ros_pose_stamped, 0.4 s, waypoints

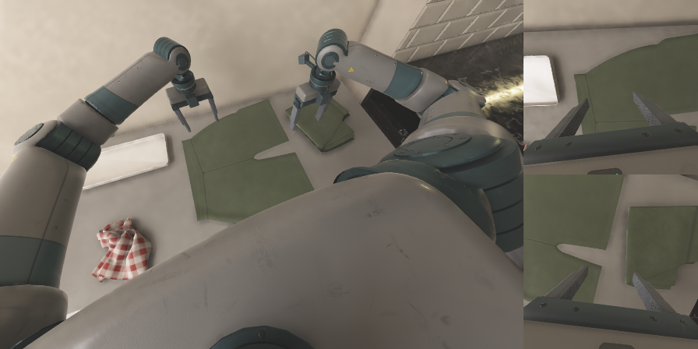R 446 -398 162, 3 0 -100, -3 -100 0, 106. L 648 -43 136, 0 0 -100, -3 -100 0, 106. Base. Head -28 65. Camera 109 -31 685, 37 -20 -91, -46 -89 0
right_pose: {position: {x: 0.4462, y: -0.3977, z: 0.1623}, orientation: {x: -1.000, y: 0.015, z: -0.015, w: 0.001}}
right_gripper: {position: 0.1055}
left_pose: {position: {x: 0.6480, y: -0.0429, z: 0.1363}, orientation: {x: -1.000, y: 0.015, z: 0.000, w: 0.001}}
left_gripper: {position: 0.1055}
base: {forward: 0.0000, left: 0.0000, turn_left: 0.000}
head: {pan: -0.481, tilt: 1.131}

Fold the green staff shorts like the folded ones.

right_pose: {position: {x: 0.5378, y: -0.3906, z: 0.1472}, orientation: {x: -0.999, y: 0.027, z: -0.036, w: -0.001}}
right_gripper: {position: 0.0925}
left_pose: {position: {x: 0.6624, y: -0.0199, z: 0.1236}, orientation: {x: -1.000, y: 0.026, z: 0.001, w: 0.001}}
left_gripper: {position: 0.0925}
base: {forward: 0.0000, left: -0.0001, turn_left: -0.001}
